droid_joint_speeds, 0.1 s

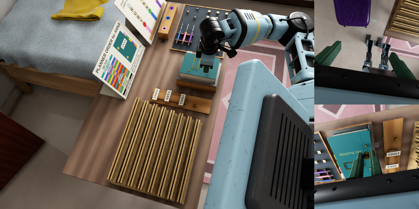R joints 78 83 -38 115 -89 102 -154, 408 -455 149, 0 1 -100, -7 100 1, 15. L joints 8 136 58 112 139 -95 56, 370 224 389, 0 0 -100, 0 -100 0, 110. Torso joints 366. Base. Camera 356 151 1036, 20 -40 -89, -95 -29 -9

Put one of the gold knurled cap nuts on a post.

[-0.02, 0.02, -0.01, 0.00, 0.00, -0.03, -0.01, 1.00, 0.00, 0.00, 0.00, 0.00, 0.00, 0.00, 0.00, 0.00, 0.000, 0.000, 0.000, 0.00]
